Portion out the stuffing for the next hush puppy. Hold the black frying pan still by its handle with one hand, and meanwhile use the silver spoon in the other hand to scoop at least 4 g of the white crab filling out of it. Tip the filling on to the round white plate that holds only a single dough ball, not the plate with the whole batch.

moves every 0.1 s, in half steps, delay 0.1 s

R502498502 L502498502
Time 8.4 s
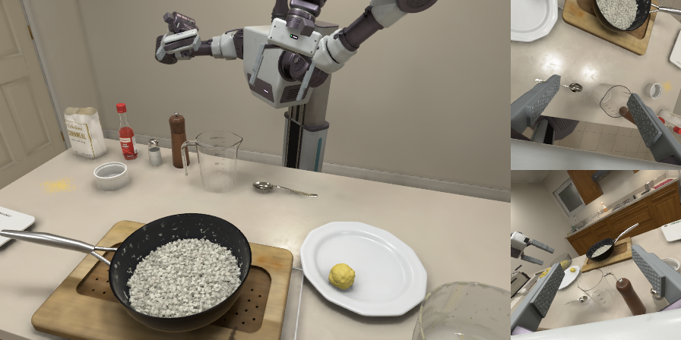C531 R443553505504507400404526498104e408575621 L513560435469590469405474520104e596503469

hold
L500496496500502504500
L495492484499504508500
L492488470497506514500
L489482457495506518500
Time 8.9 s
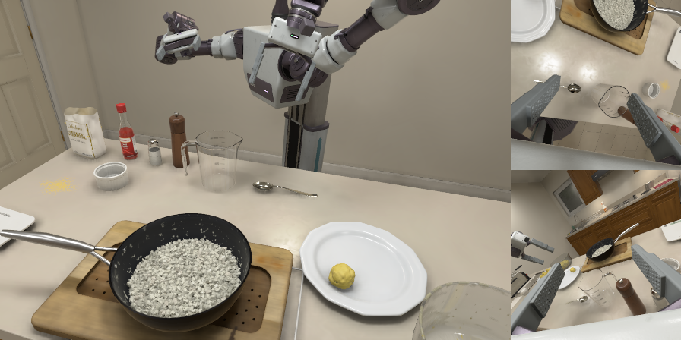C531 R443553505504507400404526498104e408575621 L512559434466589470406472521104e597504468

L486480443494508524500
L485480431492508527500
L486484417490510529500
L488488405488510529500e512588441
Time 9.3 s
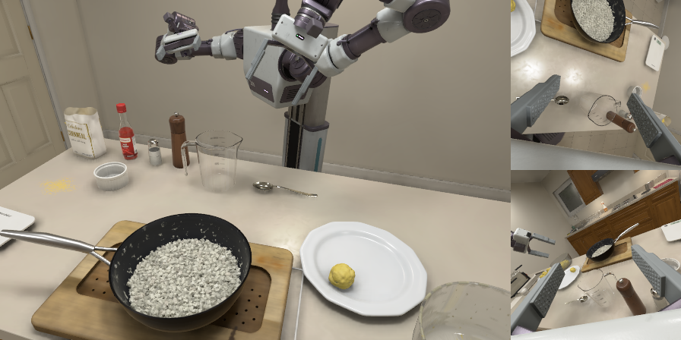C531 R443553505504507400404526498104e408575621 L509556422451581469413458528104e601515461

L485498395486508529500e502600434
L480510387484506527500e487604431
L472524384483506521500e473606430
L460540384481506515500e455604429
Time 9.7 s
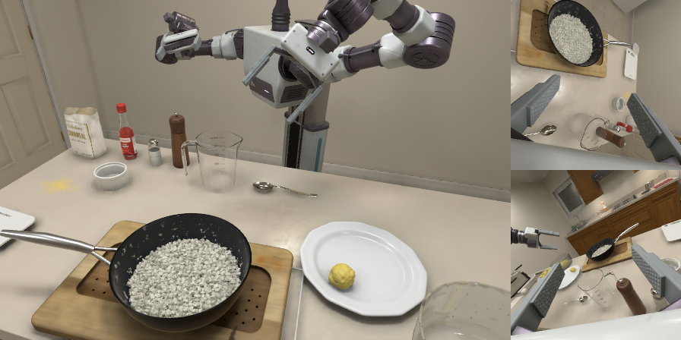C531 R443553504504507400404526498104e408575621 L506555400433567467426445537104e602534448

L444556390479508509500e435602428
L429564399478508503500e419592431
L412572412478510496500e401582437
Re500500498 L395574429475514488500e386564444
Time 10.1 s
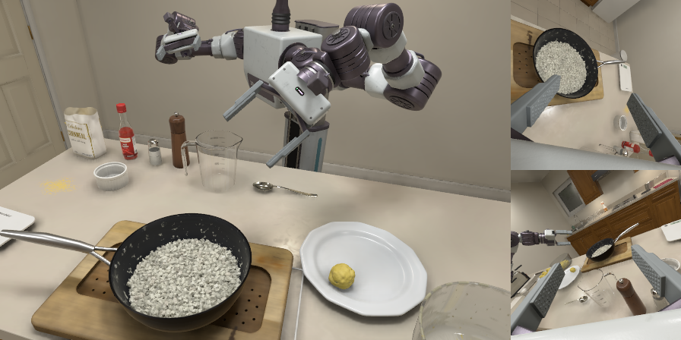C531 R443553504504507400404526498104e408575621 L495566377426557464433445549104e590555434

L382570446473516482500e378548452
L373556462468518476500e371530463
R500498506 L372548479466520470500e364512471
L373532493464522466500
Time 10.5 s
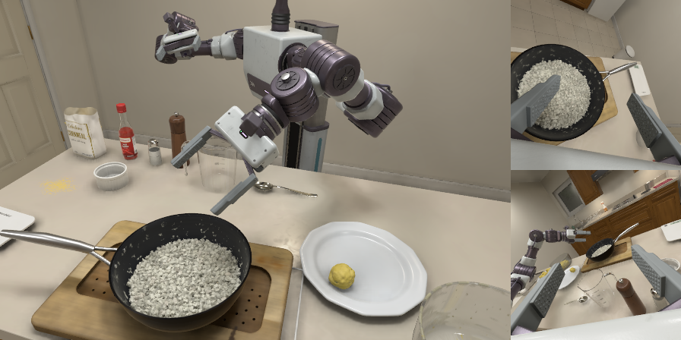C531 R443553504504507400404526498104e408574621 L472581364429559462434463566104e565565424

L380516502464524464500
L390502509464522464500
L407488512464520464500
L421478515464520466500
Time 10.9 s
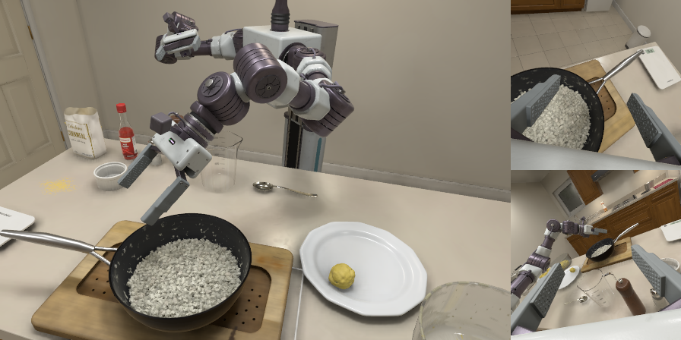C531 R443553504504507400404526498104e408574621 L447587363437566458442497582104e538562422

L435470516466518468500
L447466514468514472500
L459464513472510476500
L471468512479508481500
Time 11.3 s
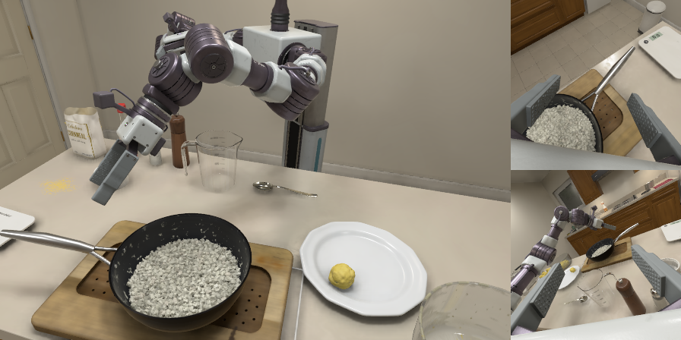C531 R443553505504507400404526498104e408574621 L432582365447568450457529585104e521554426

L481476509485506487500
L490484507489504493500
L498492504
hold
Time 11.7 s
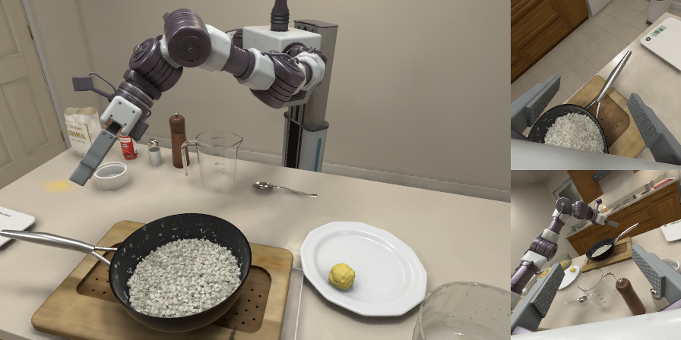C531 R443553505504507400404526498104e408574621 L427577367451567444464543583104e514550429

L500498504500500500500
L500498504
hold
L502500502
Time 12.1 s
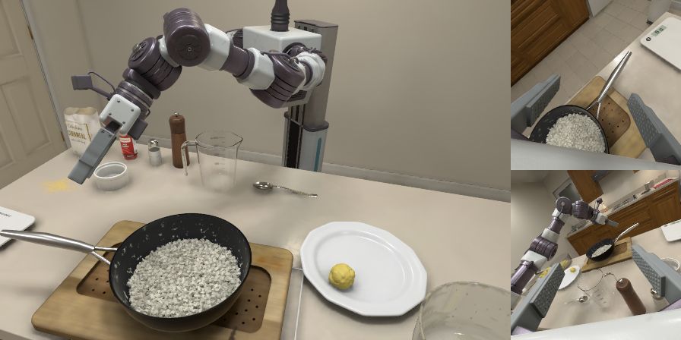C531 R443553505504507400404526498104e408574621 L427577367451567444465544583104e514550429

L500508502498502498500
L498522500496506494460
L496538496493510492460
L493554492491512491460
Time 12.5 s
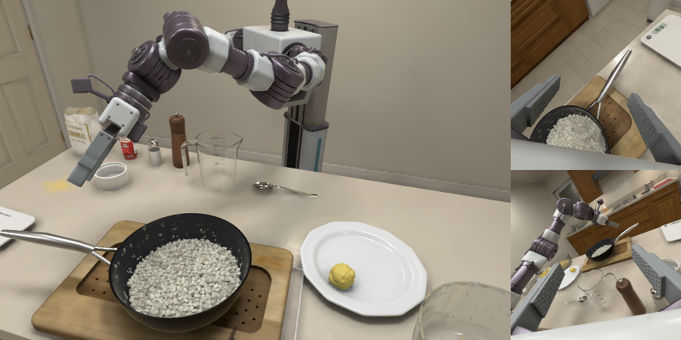C531 R443553505504507400404526498104e408574621 L426579366452567444467546583104e514551429

L491564493489514489460
L489568493489516487460
L489562493489514487500
L494552494491512491500
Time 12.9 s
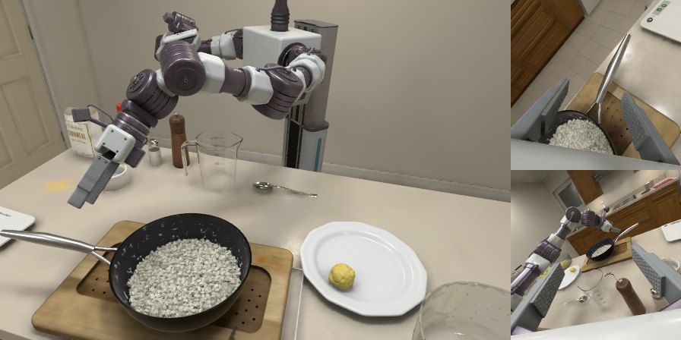C531 R443553504504507400404526498104e408574621 L424592364452567444479554582073e514557428

L496536498494510494500
L498518498496506496500
L500506502
R502498504
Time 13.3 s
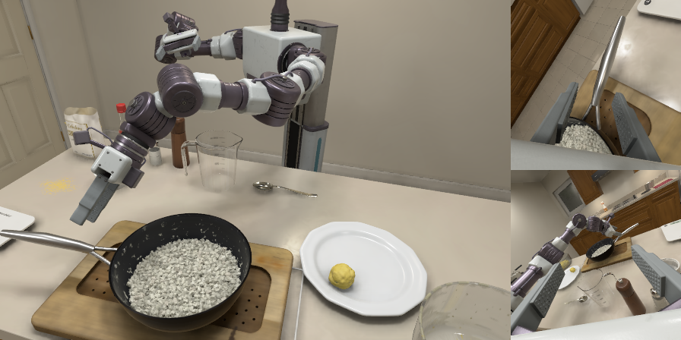C531 R443553504504507400404526498104e408574621 L423601362452567444488558580050e513561428

hold
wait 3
L502496504
L502494506
hold
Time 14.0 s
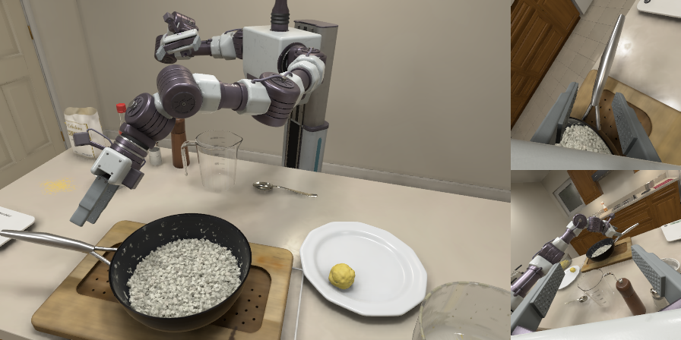C531 R443553505504507400404526498104e408574621 L423601363452567444488559580050e513561428

hold
L504498504
hold
L502498504
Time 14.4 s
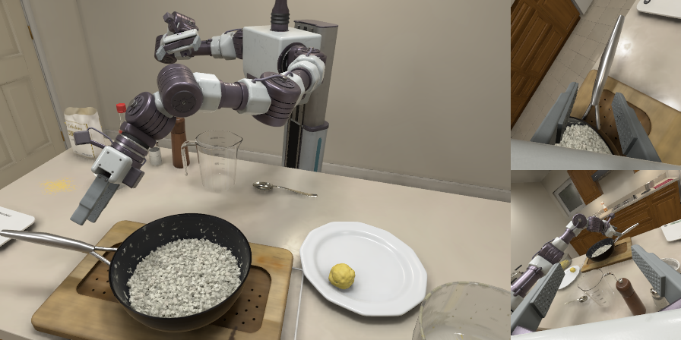C531 R443553505504507400404526498104e408574621 L423601363452567444488559580050e513561428

L500500502
L498504500498502498500
L496510498
L494514494498504498500
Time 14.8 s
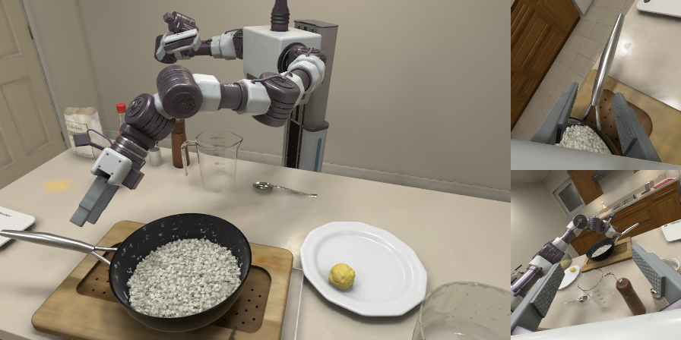C531 R443553505504507400404526498104e408574621 L422601362452567444489559580050e513561428

L491520491496504496500
L489524487496504496500
L487526485498504496500
L485524485498504498500
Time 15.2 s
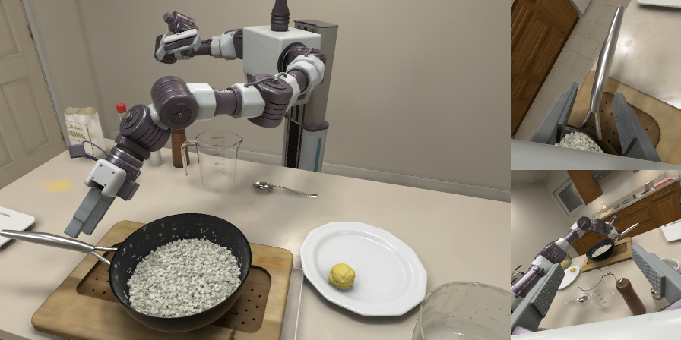C531 R443553505504507400404526498104e408574621 L420606360452567444493561579050e510562430

L487518489
L491514493
L496508496
L498504498
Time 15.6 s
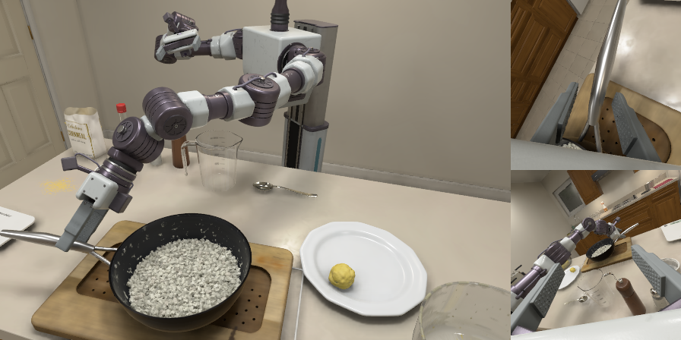C531 R443553505504507400404526498104e408574621 L417611356452567444495561579050e503563433

L500502500
hold
hold
L504496506500500500460
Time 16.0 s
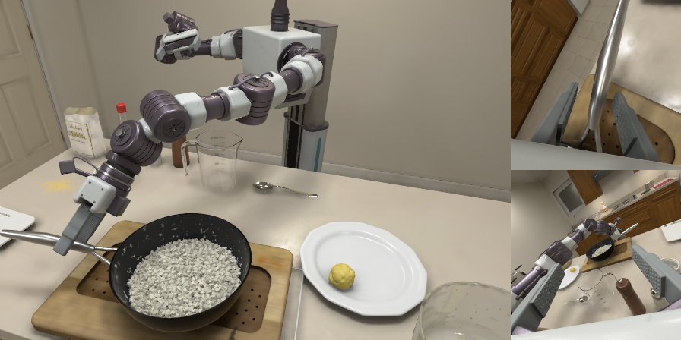C531 R443553505504507400404526498104e408574621 L416612356452567444495561579050e500563435

L504496506500500500460
L504498506500500500460
L504498506500500500460
L504498506500500500464
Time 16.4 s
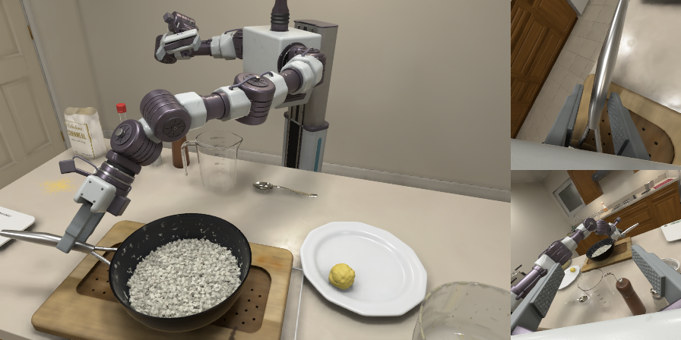C531 R443553505504507400404526498104e408574621 L417611356452567444495561579032e500563434

hold
hold
hold
L502494504498500500500
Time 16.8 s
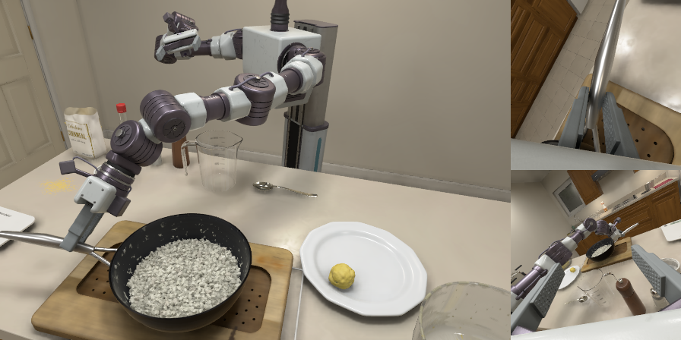C531 R443553505504507400404526498104e408574621 L417612356452568444494561579021e501563434

hold
hold
L503494508
L503494514498506500500
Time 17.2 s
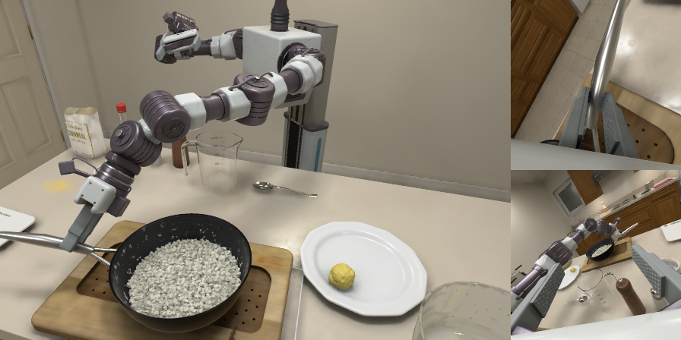C531 R443553505504507400404526498104e408574621 L417612355452567444493561579020e500563435

L503494522498512500500
L506494534498518498500
L509496543498526498500
L512496555500532498500
